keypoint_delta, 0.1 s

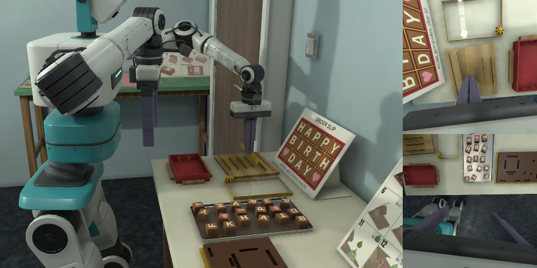R -118 318 935, 0 100 0, 5 0 -100, 128. L 170 500 1297, 1 100 0, -97 1 -25, 1. Base. Camera 562, 0 33 95, 100 -2 0

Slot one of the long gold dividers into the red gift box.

R500500500 L444500484493500500502500501 B500500500
